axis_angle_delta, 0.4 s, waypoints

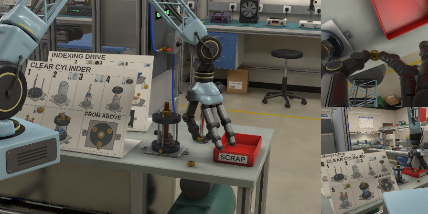R 702 -145 89, -1 0 -100, -7 -100 0, 16, tips 0 -21 175, 30 100 174, 0 19 178, -30 102 174. Camera -582 -1121 602, 72 65 -26, 67 -74 2

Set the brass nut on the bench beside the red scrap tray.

position: 0.1 -0.3 -6.3; rotation: -0.02 -0.04 -1.00 11.0; gripper: 0.2; thumb: 0.0 1.3 -0.5; index: 0.0 0.0 0.0; middle: 0.0 -2.1 -0.9; ring: 0.0 0.6 -0.4
